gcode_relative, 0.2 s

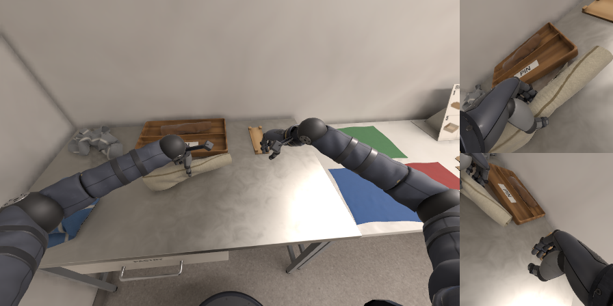R 584 -200 993, 8 3 -100, 91 41 8, 20, tips 15 29 124, 21 64 126, 4 65 125, -13 65 122, -27 67 109. L 597 110 933, -6 0 -100, -99 -9 6, 36, tips 18 -14 125, 20 -67 126, 3 -64 126, -13 -62 122, -28 -58 109. Base. Head -6 46. Camera 131 -8 1481, 69 -7 -72, -10 -100 0

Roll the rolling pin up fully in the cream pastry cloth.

T1 G91 G1 X0.0 Y0.0 Z0.0 A0.0 B0.0 C0.0 S20.2
T2 G91 G1 X5.4 Y6.2 Z16.2 A0.1 B0.9 C-1.4 S21.8
T2 M100 (index) 0.2 0.9 0.0
